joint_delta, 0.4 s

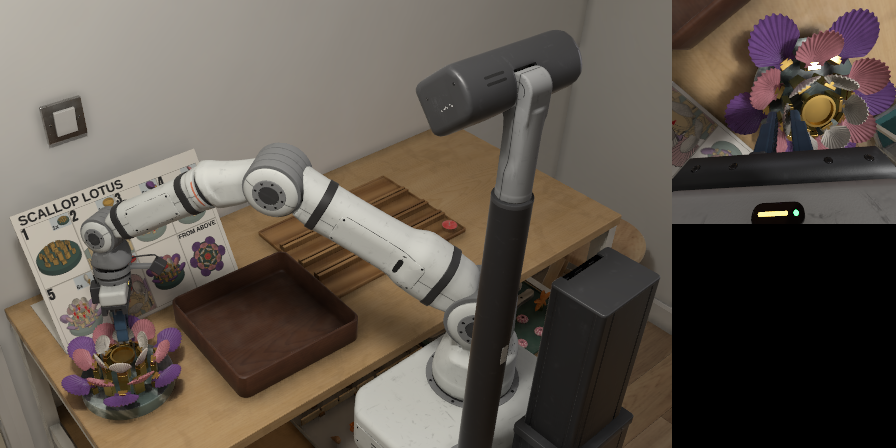R joints -36 55 67 9 62 152, 585 420 100, -13 8 -99, -85 51 15, 15. Torso joints 512. Base. Camera -575 844 1205, 62 -52 -59, -64 -77 0

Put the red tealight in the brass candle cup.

R513456538499507488500 B500500500
